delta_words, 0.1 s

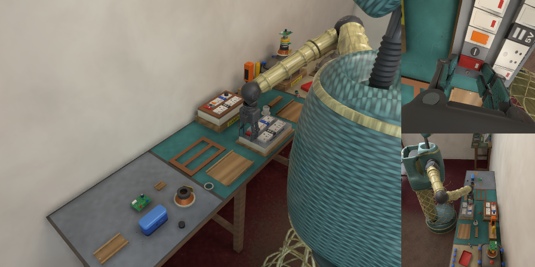R 179 871 1117, 0 100 1, 74 1 -68, 53. Camera 933, -3 61 79, 100 6 0

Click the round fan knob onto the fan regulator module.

R left 1 up 7 near 1 tipaway 0 open 7
